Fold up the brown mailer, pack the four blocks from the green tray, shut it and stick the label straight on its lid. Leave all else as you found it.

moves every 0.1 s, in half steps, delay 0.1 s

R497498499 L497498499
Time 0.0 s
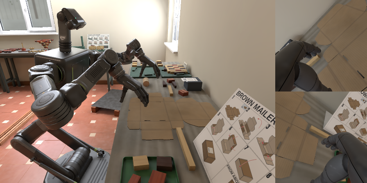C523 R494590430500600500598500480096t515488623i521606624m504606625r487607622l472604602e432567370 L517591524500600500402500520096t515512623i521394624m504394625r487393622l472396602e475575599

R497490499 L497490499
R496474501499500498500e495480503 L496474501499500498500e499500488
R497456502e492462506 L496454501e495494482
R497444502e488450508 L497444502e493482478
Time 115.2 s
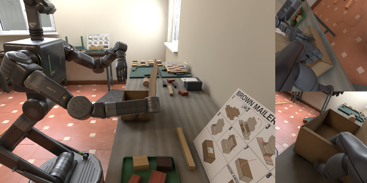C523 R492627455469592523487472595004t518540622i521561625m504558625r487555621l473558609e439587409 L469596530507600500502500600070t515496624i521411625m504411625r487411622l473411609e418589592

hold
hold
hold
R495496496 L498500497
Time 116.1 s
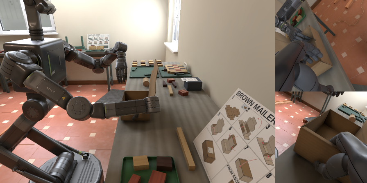C523 R492627454469592523487472595004t518540623i520560625m504558624r487554622l473558609e438587409 L469596530507600500502500600070t515496624i521411625m504411625r487411622l473411609e418589592

Rt500499500i500501500m500501500r500501500l500501500
Rt500499500i500501500m500502500r499502500l500502500
Rt500498500i500502500m500503500r499503500l500503500
Rt500498500i500502500m500503500r500503500l500503500
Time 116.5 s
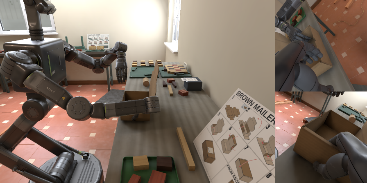C523 R492627454469592523487472595008t518538623i520562626m504559624r487555622l472559609e438588409 L469596530507600500502500600070t515496624i521411625m504411625r487411622l473411609e418589592

Rt499493500i500506499m500506500r500508500l500508500
Rt498486501i500511500m500512501r501511500l501511500
Rt498483501i500512500m500514501r500516500l501514501
Rr500514500l500512500
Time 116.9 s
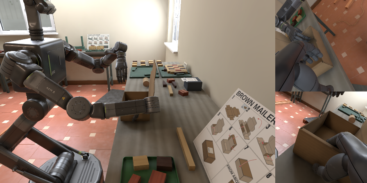C523 R492627454469592523487471595022t517531624i521568625m504566625r487564622l473567609e438588409 L469596530507600500502500600070t515496624i521411625m504411625r487411622l473411609e418589592

Rt499492500m500505500
hold
Rt499498500
hold
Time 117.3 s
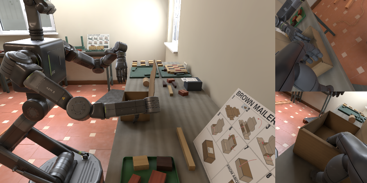C523 R492627454469592523487471595044t516518624i521576625m504576625r487577622l473579609e438588409 L469596530507600500502500600070t515496624i521411625m504411625r487411622l473411609e418589592

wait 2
R497490499
R499454498
R498416497499502498500
R494398487497508495500
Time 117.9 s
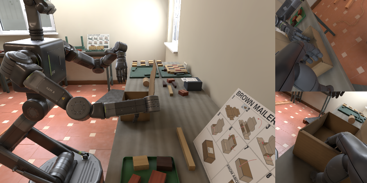C523 R492623454469592523487472595045t515517624i521576625m504576625r487577622l472579609e438587408 L469596530507600500502500600070t515496624i521411625m504411625r487411622l473411609e418589592

R486406476494518492500
R480426460491530487500
R474446448489540483500
R472458441488544482500
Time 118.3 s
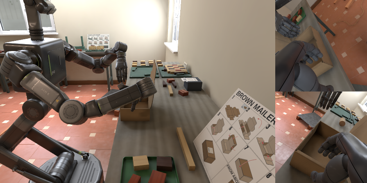C523 R491605450478595522497476597045t515517624i521576625m504576625r487578622l472579609e434587398 L469596530507600500502500600070t515496624i521411625m504411625r487411622l473411609e418589592

R472462444486544480500
R472464444486544480500e435502426
R473468450488538482500
R483480471492524488500
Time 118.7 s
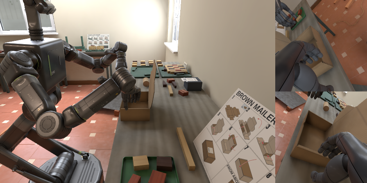C523 R486597437499599517526484595045t515517624i521576625m504576625r487578622l472579609e421590381 L469596530507600500502500600070t515496624i521411625m504411625r487411622l473411609e418589592

hold
hold
R500498500
hold
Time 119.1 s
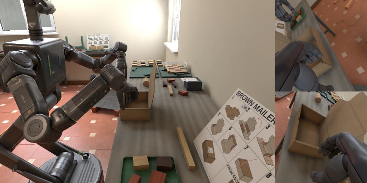C523 R484595433505599513535486592045t515517624i521576625m504576625r487578622l472579609e416590377 L469596530507600500502500600070t515496624i521411625m504411625r487411622l473411609e418589592

R497490499e501490497 L496490501e498490504
R496476501e498472494 L496476501e495466511
R497464499e495456493 L497464499e495448513
R498464501e495454496 L498464501e493446512
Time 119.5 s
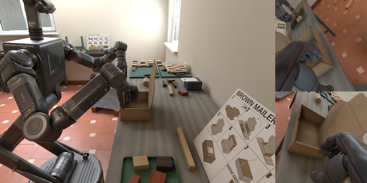C523 R484593433505599513535486593045t515517624i521576625m504576625r487578622l472579609e416587376 L469594530507600500502500600070t515496624i521411625m504411625r487411622l473411609e418587593

R498478501e496468498 L498478501e493462507
R498494501 L500494500e496482505
hold
R500500500
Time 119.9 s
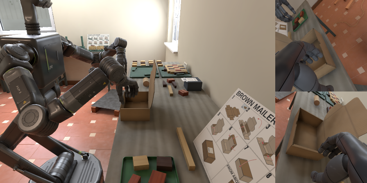C523 R484588433505599513535486593045t515517624i521576625m504576625r487578622l472579609e415580375 L469589530507600500502500600070t515496624i521411625m504411625r487411622l473411609e417578595

hold
hold
hold
Lt500502500i500498500m500499500
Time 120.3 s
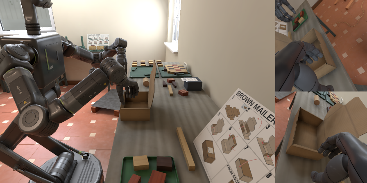C523 R484588433505599513535486593045t515517624i521576625m504576625r487578622l472579609e415581375 L469590530507600500502500600070t515496624i521411625m504411625r487411622l473411609e417578595

Lt500506501i501495501m500495501r500513498l500501501
Lt500511500i502487500m501489500r501537483l503529499
Lt501512499i503487499m502486500r503547458l507550480
Lt500510498i502493499m502488499r503532452l506545456
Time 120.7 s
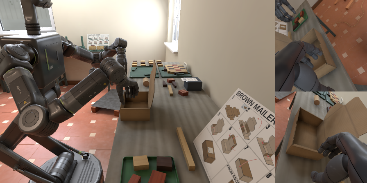C523 R484588433505599513535486593045t515517624i521576625m504576625r487578622l472579609e415581375 L469590530507600500502500600087t515504625i522400626m505403626r488438612l475429611e417578595

Li501496499r502512464l502520455
Ll500502474
Lr500500495l499497491
Lt500501500r500500498l500499497
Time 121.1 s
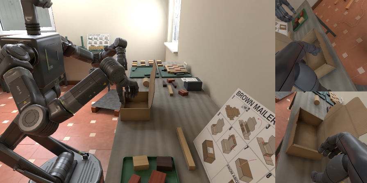C523 R484588433505599513535486593045t515517624i521576625m504576625r487578622l472579609e415581375 L469590530507600500502500600096t515511623i524395625m506394625r490460568l479462563e417578595

Ll500499497
Rt500498501i501504501m500502500r500499500
Rt500489502i501513502m501509501r500489496l501495500
Rt500479501i502519501m501519501r501470479l503478493
Rt500476498i502523498m502524500r502465459l506461474
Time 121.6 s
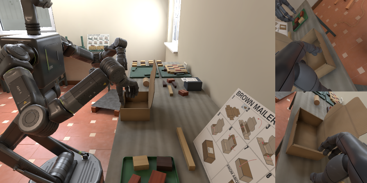C523 R484588433505599513535486593059t515510626i521586627m504582626r487570619l473576609e415581375 L469590530507600500502500600096t515512623i524395625m506394625r490460566l478461560e417578595

Rt500482497i502516497m502520499r503478455l505468458
Ri501509498r502492470l503484461
hold
Rr500500498l501500495
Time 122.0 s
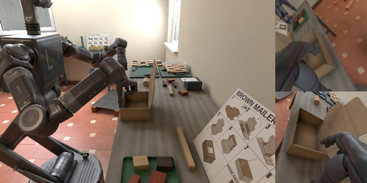C523 R484588433505599513535486593096t515488623i523605625m506605626r490540571l479538565e415581375 L469590530507600500502500600096t515512623i524395625m506394625r490460566l478461560e417578595

Rm500501500r500500496l500500497
Rr500501496l500500498
hold
Rt500503501i500498501r500500499l500500499
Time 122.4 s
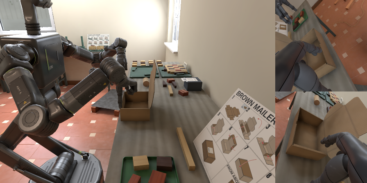C523 R484588433505599513535486593096t515488623i524605624m506606626r490540567l479539561e415581375 L469590530507600500502500600096t515512623i524395625m506394625r490460566l478461560e417578595

R506502477498514501500t500511502i500491501m500494500 L503500508497492499500
R518510442495534503500t500516501i500486501m500488500 L509504520493478500500
R529516415494550502500i500488500m500489500 L515506529488466501500
R532516408494554502500t500508500i500492500m500489500 L517506532487464499500
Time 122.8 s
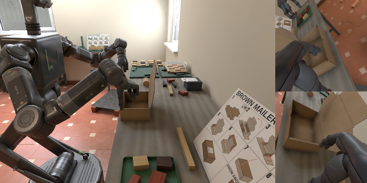C523 R487590425505599510549488586080t515501625i523593626m506598626r490540566l479539560e413580373 L471590532507600497492503600096t515512623i524395625m506394625r490460566l478461560e415579596

R531518411492554503500t500503500i500496500m500496500 L519508531487464499500
R533518410492554503500t500502500m500495500 L519508531487464499500
R533518410491554501500t500503500i500501500m500500499 L519508531487462499500
R533516410491554501500t500509500i500498500m500497500r500500498l500501498 L517508532487462499500
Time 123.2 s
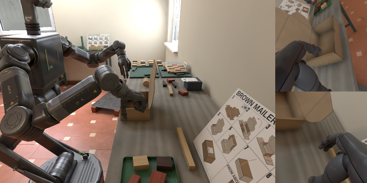C523 R495594406506600503579493561068t515506625i523588626m506590626r490540566l479539560e407579368 L475592538509599490466513593096t515512623i524395625m506394625r490460566l478461560e406580601

R533516410492554503500t500501500i501500500m500499500r499500500l500500499 L516508530488464501500
R533518410492556503500t500506500i500496500m500495500r500500499l500500499 L517508532490464500500
R533518410491556501500t500495500i500500499m500499500r500500501l500500501 L513504523492472498500
R534518411491554501500i500501500 L505502511
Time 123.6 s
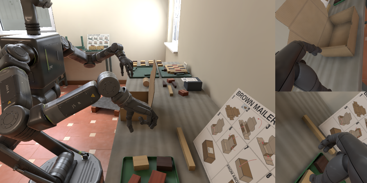C523 R502598387503600496597498526060t515511625i524586626m506587625r490540565l478539559e406577366 L479594545512598484443520580096t515512623i524395625m506394625r490460566l478461560e399581604

R536516410492554503500i500502500m500501500
R536518410492554503500 L500498500500500500500
R536518410491554501500
R536518410491554501500
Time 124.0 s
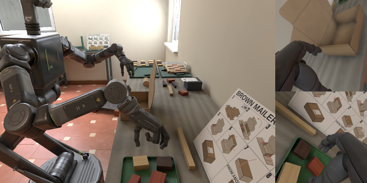C523 R509602367499600490599500487067t515506625i524588625m506588625r490540566l478539560e410576368 L479594545513598484440521577096t515512623i524395625m506394625r490460566l478461560e397582605

R525510434492540503500
R510504472496518501500
R502498496497504499500
hold
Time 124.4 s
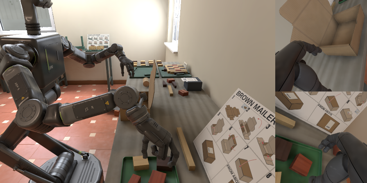C523 R514605356495599487593500464067t515506625i524588625m506588625r490540566l478539560e417574372 L480594545513598484440521578096t515512623i524395625m506394625r490460566l478461560e397582605

R498496501
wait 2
R498498501
R499498503
hold
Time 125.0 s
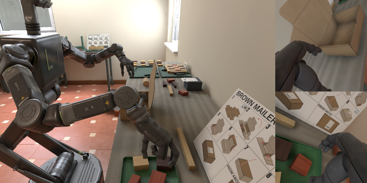C523 R514605356495599487593500464067t515506625i524588625m506588625r490540566l478539560e417574372 L480594545513598484440521578096t515512623i524395625m506394625r490460566l478461560e397582605

hold
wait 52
R498526501
R499556503
R501572504
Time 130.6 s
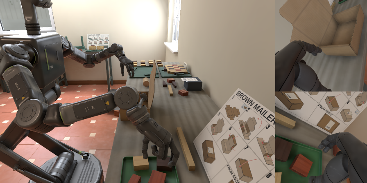C523 R514607357495599487593500464067t515506625i524588625m506588625r490540566l478539560e417575373 L479594545513598483441521578096t515512623i524395625m506394625r490460566l478461560e397582605

R501568504
R501556504
R498540501
R498530501
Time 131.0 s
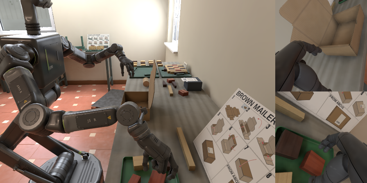C523 R514621357495599487593500464067t515506625i524588625m506588625r490540566l478539560e416580375 L480594545513598484440521578096t515512623i524395625m506394625r490460566l478461560e397582605

R498528501
R498518501
hold
hold
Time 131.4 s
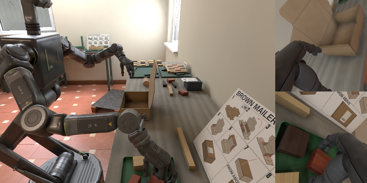C523 R515627357495599487594500465067t515506625i524588625m506588625r490540566l478539560e416582377 L480594545513598484441521578096t515512623i524395625m506394625r490460566l478461560e397582605

hold
hold
hold
R497496499
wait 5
Rt500503500i500496500m500496500
Rt500504500i500495500m500495500
Rt500504500i500495500m500495500
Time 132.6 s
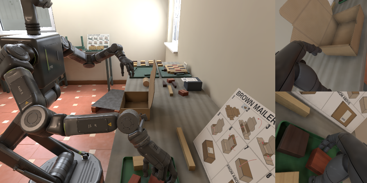C523 R514627357495599487593500464063t515507625i524586625m506586625r490540566l478539560e416582377 L480594545513598484441521578096t515512623i524395625m506394625r490460566l478461560e397582605

Rt500504500i500495500m500495500
Rt500504500i500495500m500495500
Ri500495500m500495500
Rt500504500i500495500m500495500
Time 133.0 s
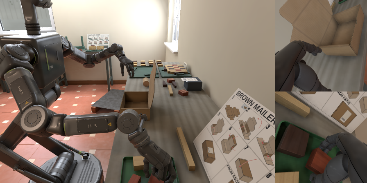C523 R514627357495599487593500464052t515512625i524580625m506579625r490540566l478539560e416582377 L480594545513598484441521578096t515512623i524395625m506394625r490460566l478461560e397582605

Rt500504500i500495500m500495500
Rt500504500i500495500m500495500
Rt500502500i500499500m500499500
Rt501513498i499495499m500495498r500500498l501500498
Rt501523496i499491498m500491497r500500497
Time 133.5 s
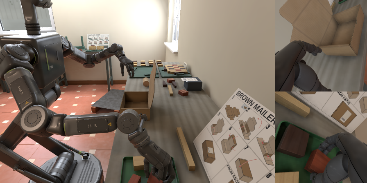C523 R514627357495599487593500464046t515514625i524575626m506575626r490540566l478539560e416582377 L480594545513598484441521578096t515512623i524395625m506394625r490460566l478461560e397582605

Rt502527494i499488497m500488496l501500497
Rr500500497
Rt502527494i499486497m499486496r500500497l501500497
Rr500500497
Rr500500497l500500498
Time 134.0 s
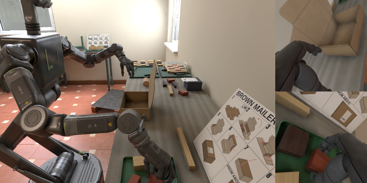C523 R514627357495599487593500464043t515516624i524575625m506575625r490540562l479539556e416582377 L480594545513598484441521578096t515512623i524395625m506394625r490460566l478461560e397582605

Rr500500497l500500498
hold
Rr500501498l500501498
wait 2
Rr499501499l500501499
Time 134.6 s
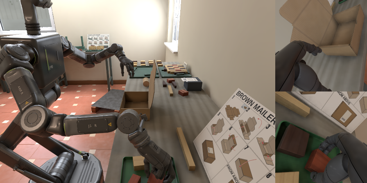C523 R514627357495599487593500464043t515516624i524574625m506574625r490541557l479541552e416582377 L480594545513598484441521578096t515512623i524395625m506394625r490460566l478461560e397582605

hold
R497484499
R497466499r500501499l500501499
R498432501
R497400507500498500500
R491396530500484500500
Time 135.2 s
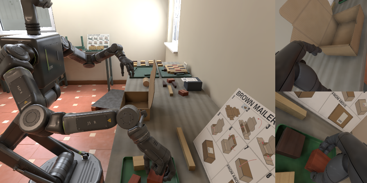C523 R514620357495599487593500464043t515516624i524574625m506574625r490542556l478542551e416580375 L480594545513598484441521578096t515512623i524395625m506394625r490460566l478461560e397582605

R482418566500466500500
R473450596501452502500e475496478
R468474609501444502500
R467486615501440502500
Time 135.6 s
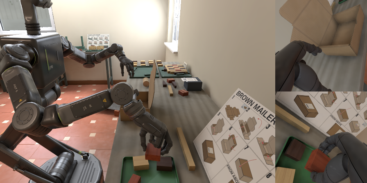C523 R511603369498599486599500485043t515516624i524574625m506574625r490542556l478542551e413577371 L479594545513598483441521578096t515512623i524395625m506394625r490460566l478461560e397582605

R466490617502440499500
R468490616502440499500
R468490616501440502500
R469490618501440502500
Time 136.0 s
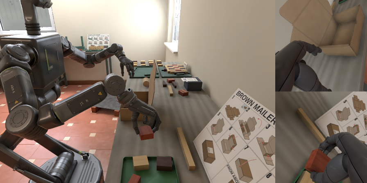C523 R505601392504599486596500527043t515516624i524574625m506574625r490542556l478542551e410578370 L479594545513598483440521578096t515512623i524395625m506394625r490460566l478461560e397582605

R471490617501440502500
R468490616503440501500
R467488615503440501500
R468488616502440499500
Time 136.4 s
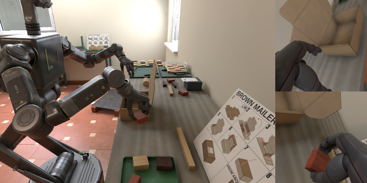C523 R499599417509599489577501564043t515516624i524574625m506574625r490542556l478542551e413580373 L479594545513598483441521578096t515512623i524395625m506394625r490460566l478461560e397582605

R470488615500440500500
R475490616500444500500
R486492618501452502500
R499498619501462502500
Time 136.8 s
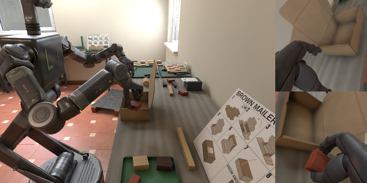C523 R492597441513599493543501590043t515516624i524574625m506574625r490542556l478542551e421581381 L479594545513598484441521578096t515512623i524395625m506394625r490460566l478461560e397582605

R511502619500470500500
R516504620502476499500
R519502620502478499500
R521506619502480499500
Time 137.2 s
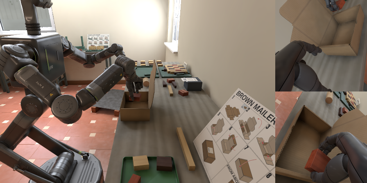C523 R494598466513599497520501598043t515516624i524574625m506574625r490542556l478542551e432581398 L480594545513598484440521578096t515512623i524395625m506394625r490460566l478461560e397582605

R522512614502480499500
R521538592502484499500
R521574556502490499500
R516586523
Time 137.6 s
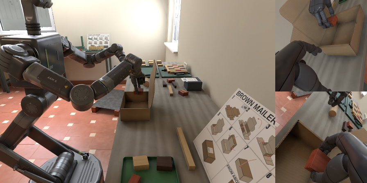C523 R499602490513599499506500600043t515516624i524574625m506574625r490542556l478542551e440578417 L480594546513598483440521578096t515512623i524395625m506394625r490460566l478461560e397582605

R508570504
R501550497501500497500
R498546497
R498538497
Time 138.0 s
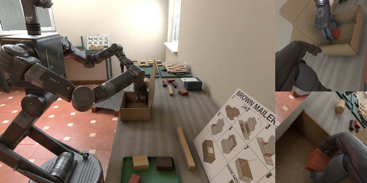C523 R501616493513599500504500600043t515516624i524574625m506574625r490542556l478542551e438583421 L480594545513598483440521578096t515512623i524395625m506394625r490460566l478461560e397582605

R499530498
R499522498
R496520498
R496514498
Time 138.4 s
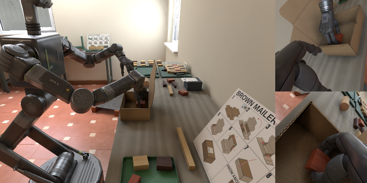C523 R501625493514599499504500600043t515516624i524574625m506574625r490542556l478542551e436585422 L479594545513598483441521578096t515512623i524395625m506394625r490460566l478461560e397582605

hold
hold
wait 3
R499498498t500514498i499493499m500493499
Rt501500500i500499500m500499500
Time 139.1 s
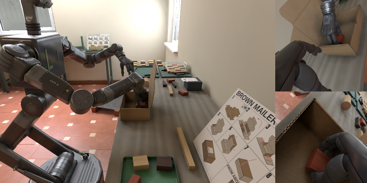C523 R501627493514599499504500600043t515516624i524574625m506574625r490542556l478542551e436586422 L479594545513598483441521578096t515512623i524395625m506394625r490460566l478461560e397582605

Rt500499500i500501500m500501500
Rt500499500i500502500m500502500
Rt500499500i500502500m500502500
Rt500498500i500503500m500503500
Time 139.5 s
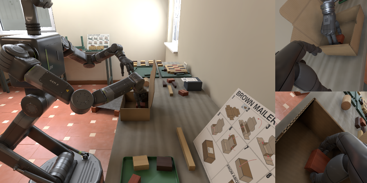C523 R501627493514599499504500600048t515514625i524576625m506576625r490542556l478542551e436586422 L479594545513598483441521578096t515512623i524395625m506394625r490460566l478461560e397582605

Rt500493500i500508500m500508500r500500503l500499503
Rt500495500r500499504
Rr500498508l501498506
Rl500499503
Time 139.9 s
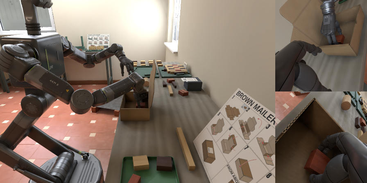C523 R501627493514599499504500600057t515510625i524582625m506582626r490542558l478541552e436586422 L479594545513598483441521578096t515512623i524395625m506394625r490460566l478461560e397582605

Rl500500503
Rt500501500r500500502l500500502
R499484498r500500502
R499462498
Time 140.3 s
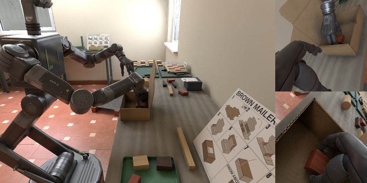C523 R501627493514599499504500600062t515508625i524585625m506585625r490540565l478540557e436586422 L479594545513598483441521578096t515512623i524395625m506394625r490460566l478461560e397582605

R499444498l501500501
R498440497
R494424495
R487404487500504500500l500499501
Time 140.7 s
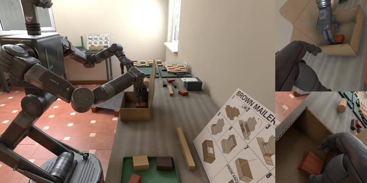C523 R501617493514599500504500600061t515509625i524585625m506585625r490540566l479540559e438583421 L479594545513598483441521578096t515512623i524395625m506394625r490460566l478461560e397582605

R479404461500510500500
R474432423498520501500
R475464392499528503500
R475482379501530502500
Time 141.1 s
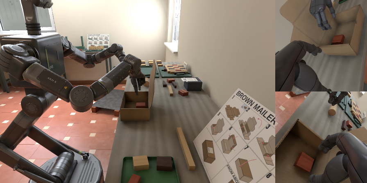C523 R497600485514599498512500599061t515509625i524585625m506585625r490540566l479539559e438580412 L479595546513598483441521578096t515512623i524395625m506394625r490460566l478461560e397582605

R475490379500530500500
R475494379500532500500
R480496378500534500500
R488498375501536502500
